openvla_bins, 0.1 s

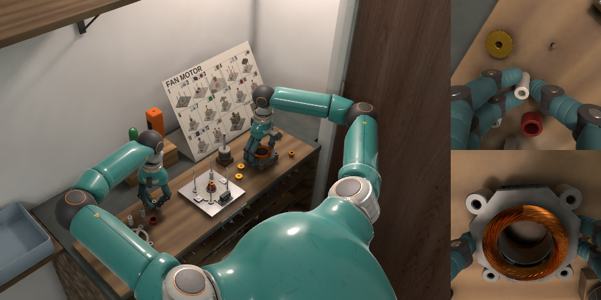R 122 13 1544, 2 77 64, -72 46 -53, 85, tips 0 -52 145, 12 51 147, -12 51 147. L -215 160 1383, -4 77 64, 99 14 -10, 4, tips 0 11 146, 12 -11 147, -12 -8 147. Base. Camera 1046, -1 -77 -64

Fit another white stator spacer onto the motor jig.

128 128 128 128 128 128 142 128 128 128 128 128 128 128 128 128 128 128 128 128 128 128 0 128 127 128 128 129 128 128 129 128 128 128 128
